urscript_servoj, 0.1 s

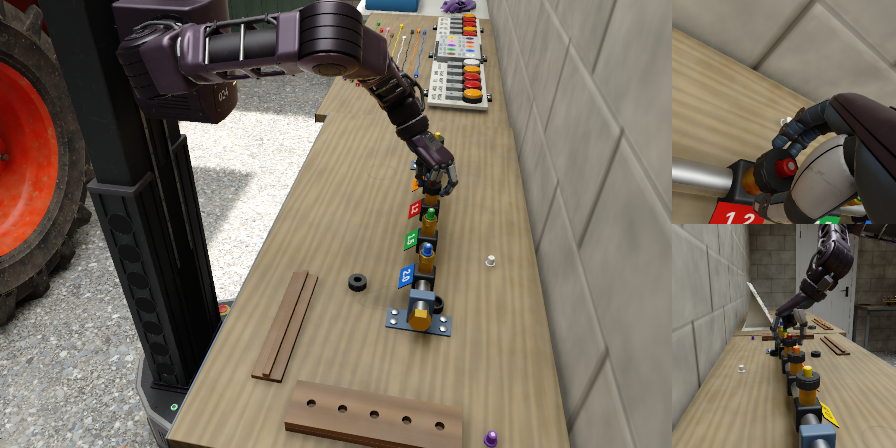R joints 106 11 -130 97 65 -66 120, 547 -31 952, -1 0 -100, 91 -41 -1, 38, tips 12 14 104, 20 65 105, 5 64 105, -7 34 49, -18 34 44. Torso joints 701. Base. Camera 512 -911 1495, -15 79 -60, 98 19 0
servoj([1.8556, 0.1953, -2.2642, 1.6846, 1.1347, -1.1539, 2.0878])
rq_move(136)
set_thumb([0.012, 0.014, 0.104])
set_index([0.020, 0.065, 0.105])
set_middle([0.005, 0.064, 0.105])
set_ring([-0.007, 0.034, 0.049])
set_little([-0.018, 0.034, 0.044])
set_torso([0.701])
set_base([0.000, 0.000, 0.0000])

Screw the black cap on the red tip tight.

servoj([1.8083, 0.3869, -2.1991, 1.7809, 0.9131, -0.9152, 1.6648])
rq_move(134)
set_index([0.020, 0.064, 0.105])
set_middle([0.005, 0.065, 0.105])
set_ring([-0.008, 0.034, 0.051])
set_little([-0.017, 0.032, 0.047])
set_base([0.000, 0.000, -0.0002])
